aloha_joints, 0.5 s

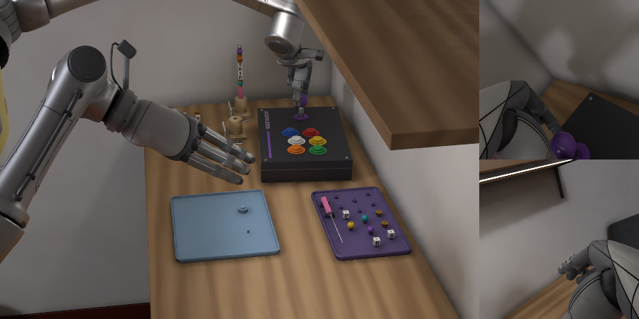R joints 20 77 18 132 -122 88 -72, 533 -350 1123, 60 45 -66, 61 -79 2, 104, tips 9 -10 133, 25 112 135, 7 113 135, -11 113 131. L joints 93 48 -116 53 -95 66 -84, 781 396 869, 0 0 -100, -40 -92 0, 17, tips 15 -27 134, 16 -74 135, 7 -47 73, -11 -43 65. Torso joints 657. Base. Camera 488 -1433 1680, 6 88 -47, 100 -9 -2
[1.627, 0.834, -2.024, 0.925, -1.663, 1.154, -1.466, 0.17, 0.015, -0.027, 0.134, 0.016, -0.074, 0.135, 0.007, -0.047, 0.073, -0.011, -0.043, 0.065, 0.345, 1.339, 0.311, 2.307, -2.121, 1.530, -1.263, 1.00, 0.009, -0.010, 0.133, 0.025, 0.112, 0.135, 0.007, 0.113, 0.135, -0.011, 0.113, 0.131, 0.657, 0.000, 0.000, 0.000]

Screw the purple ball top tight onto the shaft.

[1.521, 1.095, -1.883, 1.119, -1.534, 0.587, -2.502, 0.01, 0.015, -0.036, 0.132, 0.018, -0.062, 0.133, 0.007, -0.048, 0.069, -0.011, -0.045, 0.062, 0.342, 1.338, 0.312, 2.307, -2.123, 1.529, -1.264, 1.00, 0.009, -0.010, 0.133, 0.025, 0.112, 0.135, 0.007, 0.113, 0.135, -0.011, 0.113, 0.131, 0.658, 0.000, 0.000, 0.000]
